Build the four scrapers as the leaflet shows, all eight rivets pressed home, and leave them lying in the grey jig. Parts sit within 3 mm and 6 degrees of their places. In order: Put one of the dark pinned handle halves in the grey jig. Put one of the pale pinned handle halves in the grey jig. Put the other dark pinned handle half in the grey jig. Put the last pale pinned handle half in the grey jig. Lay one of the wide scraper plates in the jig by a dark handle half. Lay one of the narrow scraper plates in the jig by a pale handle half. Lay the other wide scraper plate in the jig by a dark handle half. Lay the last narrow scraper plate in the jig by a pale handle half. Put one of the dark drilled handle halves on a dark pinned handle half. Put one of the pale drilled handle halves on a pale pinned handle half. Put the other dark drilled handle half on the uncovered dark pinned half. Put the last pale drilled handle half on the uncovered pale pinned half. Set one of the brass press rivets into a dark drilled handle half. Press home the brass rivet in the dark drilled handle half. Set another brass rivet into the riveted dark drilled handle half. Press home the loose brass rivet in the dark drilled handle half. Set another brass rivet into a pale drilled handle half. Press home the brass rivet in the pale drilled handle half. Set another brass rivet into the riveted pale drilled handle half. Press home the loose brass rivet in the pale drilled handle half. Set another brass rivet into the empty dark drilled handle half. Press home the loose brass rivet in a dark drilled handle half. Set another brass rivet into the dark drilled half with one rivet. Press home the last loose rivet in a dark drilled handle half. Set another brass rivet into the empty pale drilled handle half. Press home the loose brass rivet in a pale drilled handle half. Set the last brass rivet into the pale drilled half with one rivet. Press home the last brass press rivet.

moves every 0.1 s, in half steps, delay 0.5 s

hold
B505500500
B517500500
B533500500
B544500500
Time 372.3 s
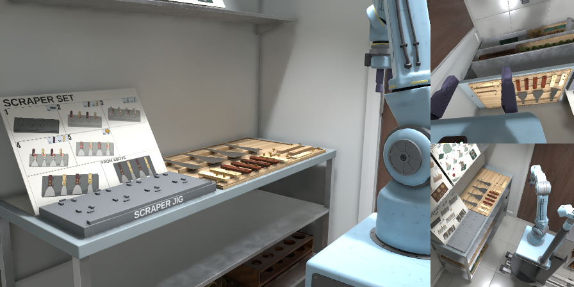C512 R612530544499600500435500424072e586453472

B547500500
B541500500
B528500500
hold
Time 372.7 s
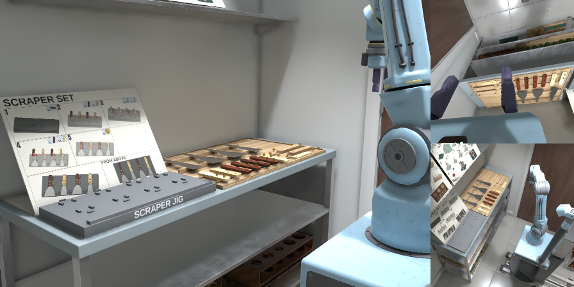C512 R609530547499600501435500424072e584453474

hold
hold
hold
hold
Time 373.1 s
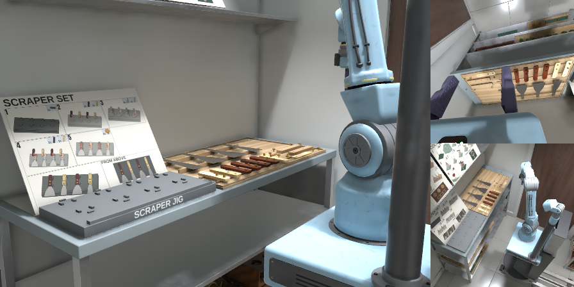C512 R594530560499600500435500424072e569453486

hold
hold
R497502501
R495504504502504501500
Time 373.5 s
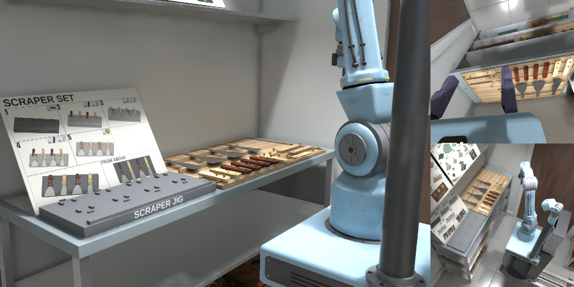C512 R593530560499600500435500424072e568453488

R489508510502506501500
R486512512502508504500e499502509
R479516515502512504500e503502511
R478520517504516505500e502504513
R471524520505516508500e499506513
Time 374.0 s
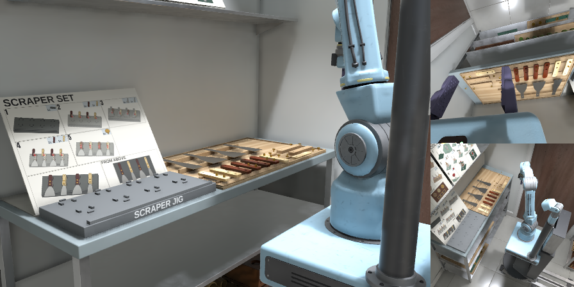C512 R593530561499600501435500424072e567453488

R468526523505520508500e500506516
R464528525504524509500e500506519
R460532527504526512500e501508522
R457536528504528512500e503508523
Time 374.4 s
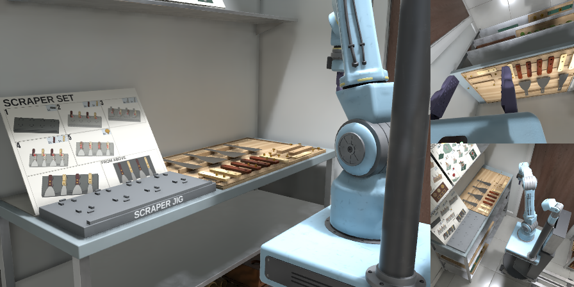C512 R589533563497600502429499430072e567453490

R456536527503532514500e504508524
R451538527502534515500e503510525
R448540527501538517500e505512526
R447540526500540519500e510512527
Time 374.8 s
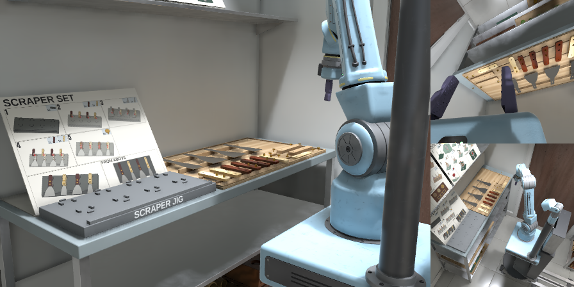C512 R582539569491599507419496442072e567455494

R448540524499544521500e511512528
R446538523498546522500e513512529
R444538522496548526500e517514529
R447534522493550526500e520514529
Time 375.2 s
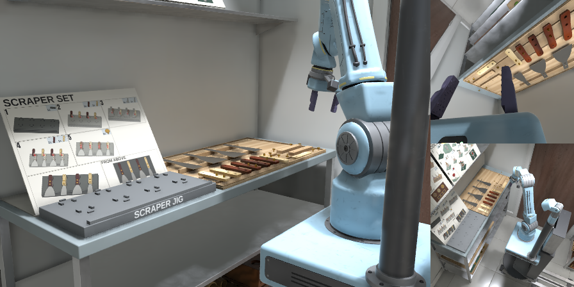C512 R571547575483598512408488464072e567457499

R447532517491552527500e520514529
R448528516490552529500e521514527
R450526514487554529500e526516527
R452522513487556529500e528516524
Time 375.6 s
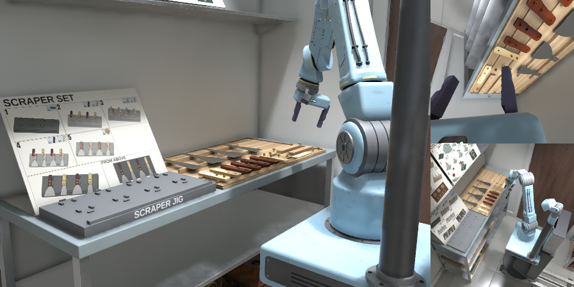C512 R559556580472594518404472496072e570460505

R456518511484556530500e529514522
R459512510481554531500e531514521
R462508509481554531500e534516521
R465504507480554530500e534514518
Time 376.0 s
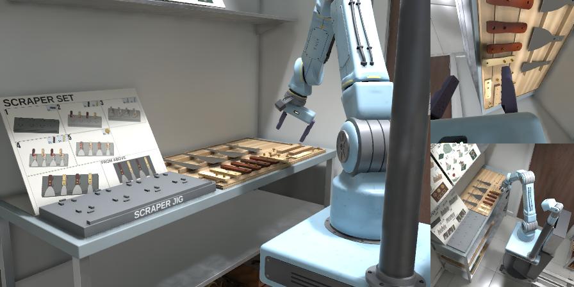C512 R548563584461589524418455536072e574463512

R469502505477550530500e533514515
R472498504477550530500e536514515
R476496502478548529500e536514510
R479492499479546527500e535512507
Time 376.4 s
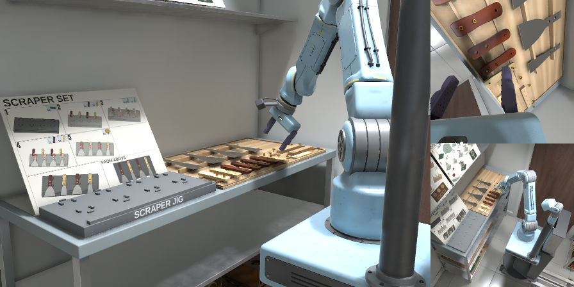C512 R538567587453583531452447570072e580466517

R484490500480542525500e534512506
R486488501480538525500e534510506
R488488500479536523500e531510507
R489488498480534521500e530510504
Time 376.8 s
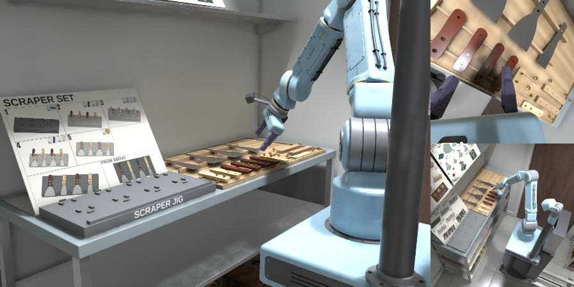C512 R532567588449577537496455589072e587469521

R492486498483530520500e528510500
R495488497484526518500e525508501
R495488497486522515500e522506502
R497490498488520512500e519506500
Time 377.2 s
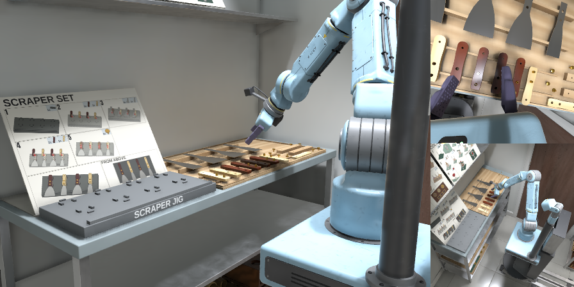C512 R528565588447574542532472591072e594472522

R498492499492516509500e514506499
R499492497493512508500e512504500
R499494497494508506500e509502501
hold
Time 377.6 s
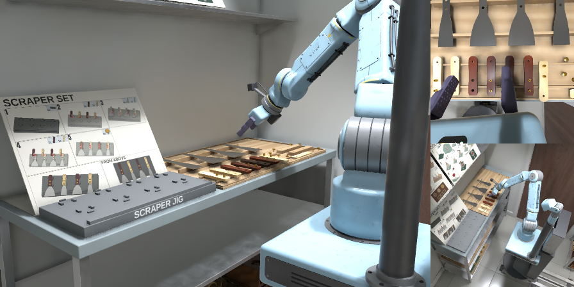C512 R526562587446572544554490583072e600473523

hold
R497500501500500500500
hold
R500500500
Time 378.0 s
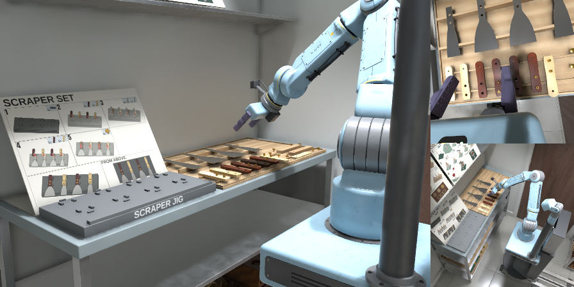C512 R526560586446571546564499577072e603474522

hold
hold
R498520496500500500460
R497540493
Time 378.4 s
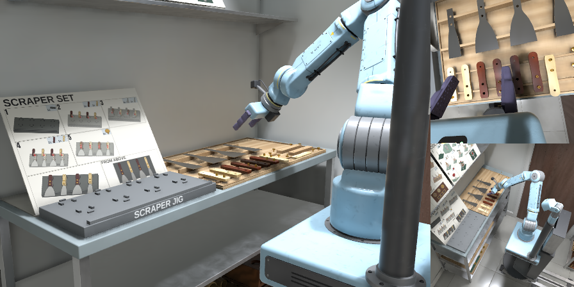C512 R526560586446571545564500576072e603475523

R499550495
R495550490
R496550491
R498550492
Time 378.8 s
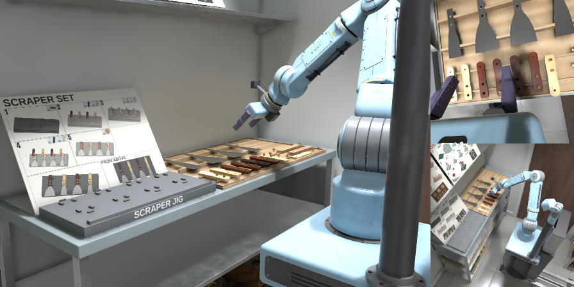C512 R526560586446571546564500577072e603474523

R496552488
R496550491
R499548495e520568529
R499544497e519562523
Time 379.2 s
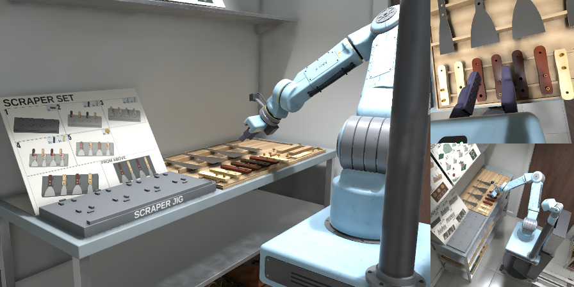C512 R525571584446571546564500577032e614489532

R501538498499502502500e509546517
R498532499
R500518500500500500500
R500506500
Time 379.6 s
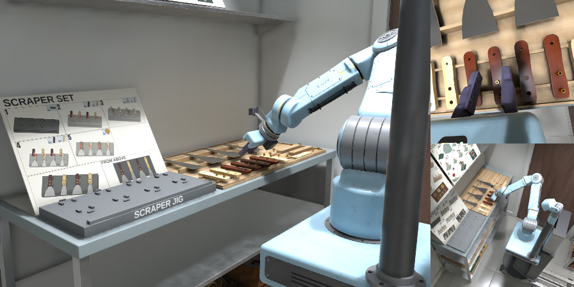C512 R524582583446571546564500577032e618503540

hold
R500500500500500500468
hold
hold
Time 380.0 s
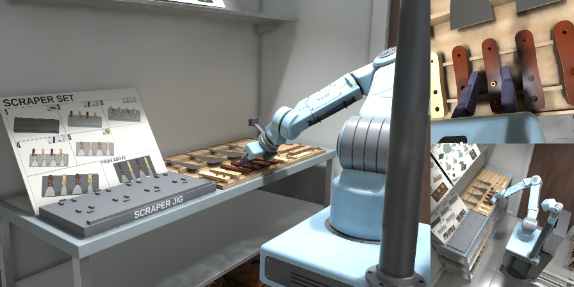C512 R524590582446571546565501576032e621514544

hold
hold
hold
R498496499
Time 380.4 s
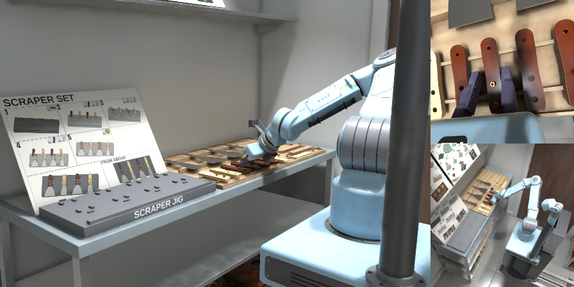C512 R524590582446571546565500576028e621515544

R494474494
R487450487
R468442469
R448448450
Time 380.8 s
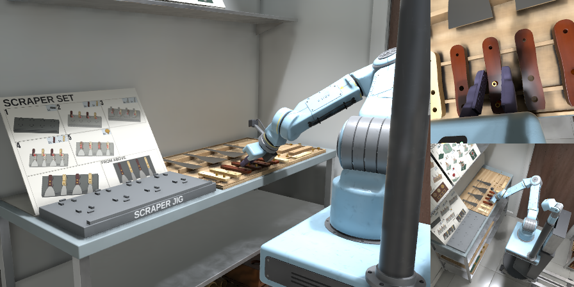C512 R524590582446571546565500576023e621515544

R432468435e452484513
R424488428502500501500e441506528
R422500427e428510531
R421500426
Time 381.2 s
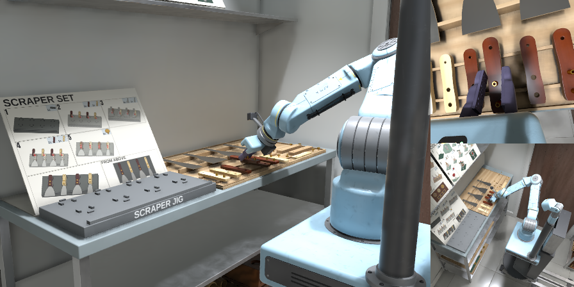C512 R522583580446571546565500576023e619508542

R421500426501500503500
R422500425e401498517
R423500426e395498511
R423500426e390494504
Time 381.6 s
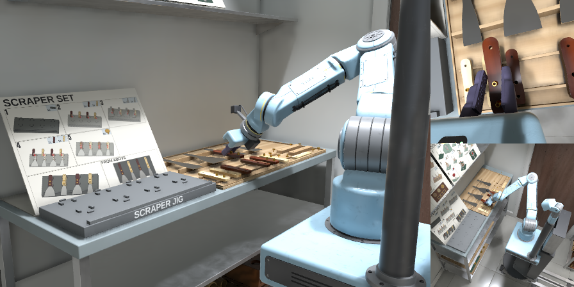C512 R507578566446570546565500576023e608503544

R423500426e386494494
R423500426502500501500e386496487
R423500426e389496479
R422500427e390496473
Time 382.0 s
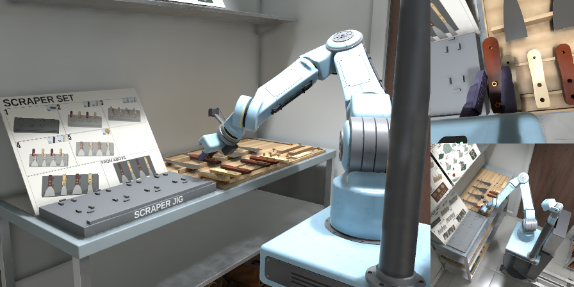C512 R490578550445569547565500576023e588503549

R424500428e394498466
R425500427e399500462
R423500426502498501500e400504456
R422500425e403506451
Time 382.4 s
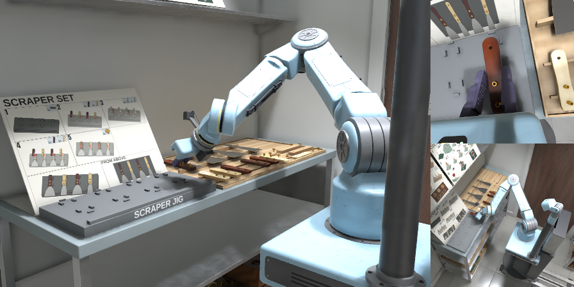C512 R473578533445568547565500576023e563502548

R425500427e411512451
R425500427501500503500e415512447
R425500427e421514445
R425502427e423520442
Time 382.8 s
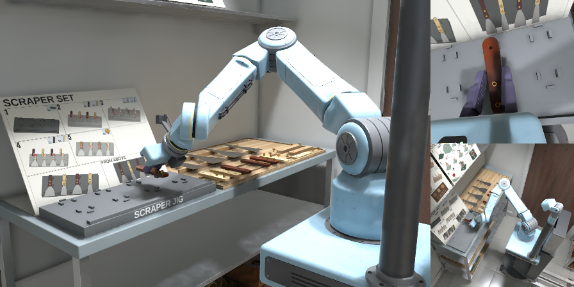C512 R456578517444568547565500576023e540502541

R432510435e432526447
R439520439e437532450
R450528451e446536458
R463530464502500501500e459534468
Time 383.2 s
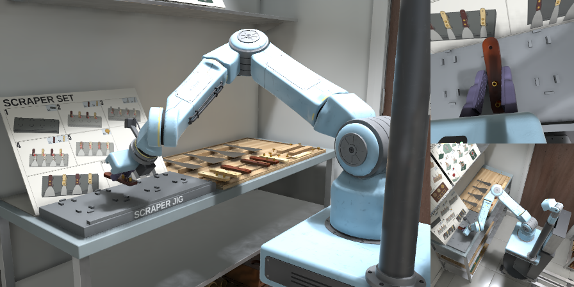C512 R439577501443567548565500576023e519504530

R479518480
R494506494
hold
hold
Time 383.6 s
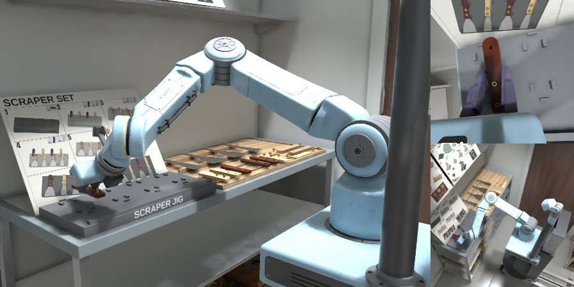C512 R425581487443567548565500576023e504509517

R496502502
R493502508503500499500
R496506507
R499506502
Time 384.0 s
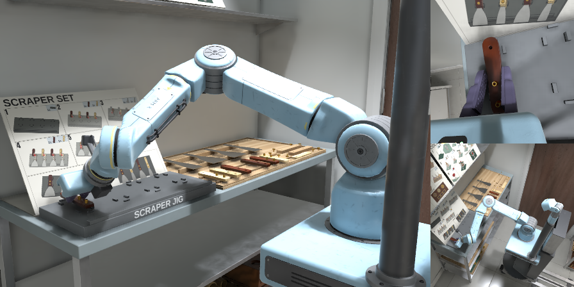C512 R421584483443566548565500576023e498514513

R501508498
R501508498
R501508498
R501504498498500499500
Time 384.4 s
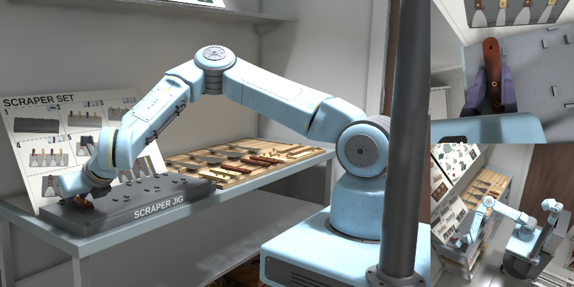C512 R420584484443566549565499576023e498514513

R501506498496500495500
R500506500494500491510
R500506500494500494508
hold
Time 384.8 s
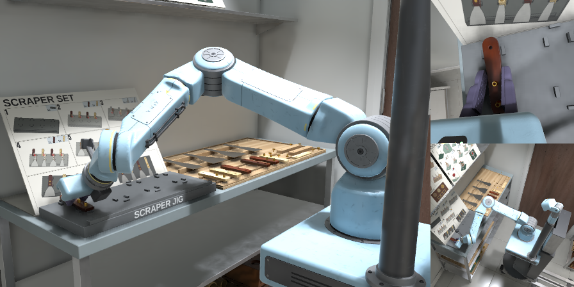C512 R420586484443566549565499576023e497515513

hold
R502496501
R506474506e512484507
R516452517e526468516
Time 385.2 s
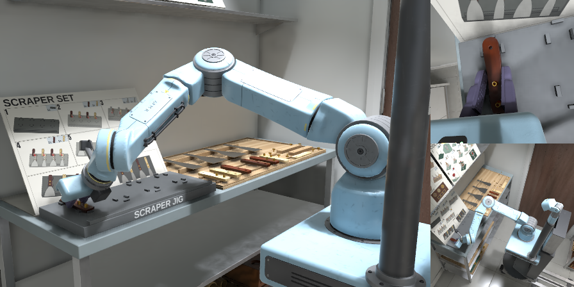C512 R420587484446570547565499576026e497516513

R540450538e548456533
R564460557e567454548
R578478568e577462558
R583492571e580472560
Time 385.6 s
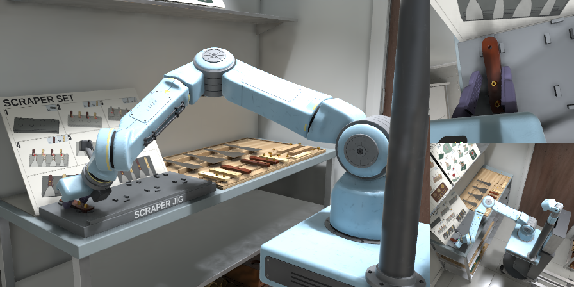C512 R421587484446570546565499576032e498516513

R585500575e585480561
R585500575e589484558
R585500575e595486555
R584500574498500499500e600490551
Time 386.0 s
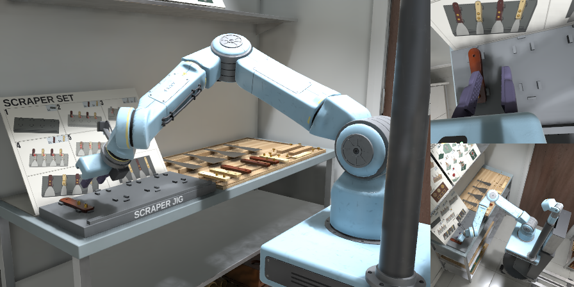C512 R431577494446570546564499576032e508507520

R582500573e605494547
R584500574e609498540
R585500575e615502537
R584500574e618504529
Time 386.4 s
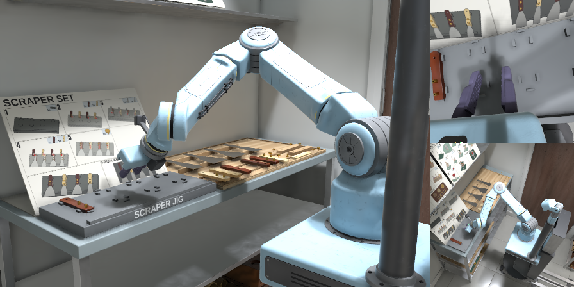C512 R450577510446570546564499576032e526502534

R585500575499500502500e625506522
R584502574e623510514
R581510570e614516508
R574520563e601528507
